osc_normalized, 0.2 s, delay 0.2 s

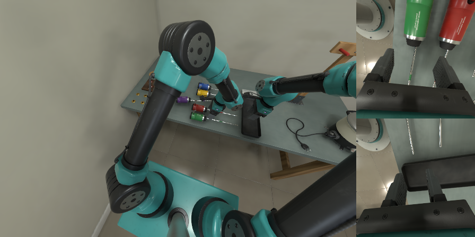R 562 -223 947, -2 20 -98, 100 8 -1, 38. L 540 -6 893, -7 24 -97, 100 7 -6, 74. Camera 37 25 1490, 53 20 -82, 35 -94 0

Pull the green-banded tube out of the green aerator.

[0.000, 0.000, 0.000, 0.000, 0.000, 0.000, 0.19, -0.015, 0.063, -0.027, 0.031, -0.003, 0.005, -0.36]
